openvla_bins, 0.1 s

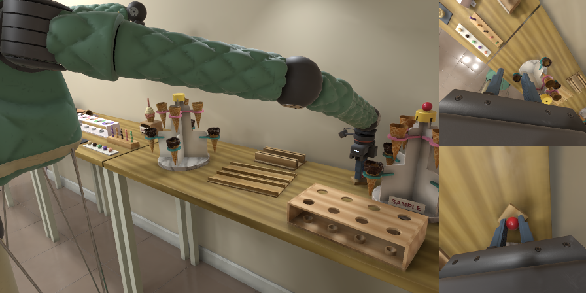R 505 100 1215, 4 94 33, 68 -27 68, 24. L -356 -392 1545, 4 94 33, 99 1 -14, 39. Base. Camera 555, -4 -94 -33

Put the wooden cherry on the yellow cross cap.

128 126 127 128 128 128 0 128 128 128 128 128 128 90 128 128 128
